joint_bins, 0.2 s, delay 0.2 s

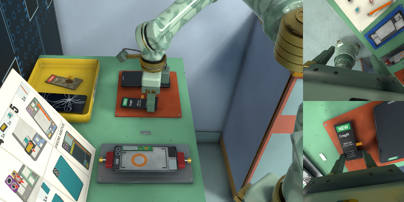R joints 92 117 -100 125 107 -85 74, 253 -518 25, -1 1 -100, -65 -76 0, 52. L joints 113 7 -88 102 138 -111 131, 410 -36 180, 0 0 -100, 0 -100 0, 110. Torso joints 238. Base. Camera 648 -7 612, -45 -58 -67, -81 58 4

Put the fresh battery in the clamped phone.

133 131 131 130 133 119 131 110 128 128 128 128 128 128 128 255 128 128 128 128
